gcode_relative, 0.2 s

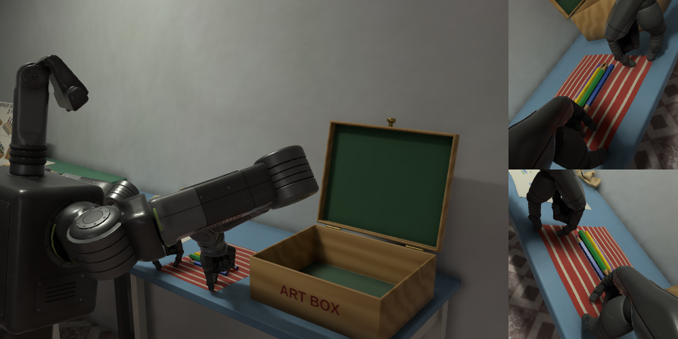R 457 -82 14, 0 0 -100, 86 51 0, 10, tips 15 30 124, 15 66 125, 7 44 69, -10 41 62, -21 40 56. L 462 92 15, 0 0 -100, -86 50 0, 17, tips 15 -24 124, 15 -69 125, 6 -43 74, -10 -40 66, -21 -39 60. Base. Camera -420 -942 615, 75 62 -25, 63 -77 -1

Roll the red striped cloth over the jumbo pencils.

T1 G91 G1 X0.0 Y0.0 Z0.0 A0.0 B0.0 C0.0 S12.1
T1 M100 (middle) -0.9 -0.1 1.3
T1 M100 (ring) 0.1 -0.4 1.4
T1 M100 (little) -0.2 0.1 1.0
T2 G91 G1 X0.3 Y0.4 Z-0.2 A0.0 B0.0 C0.0 S0.0
T2 M100 (thumb) 1.5 -14.8 -4.1
T2 M100 (index) 1.8 14.8 -4.5
T2 M100 (middle) -0.1 0.1 -1.9
T2 M100 (ring) 0.0 0.0 -2.3
T2 M100 (little) -0.2 0.0 -2.1
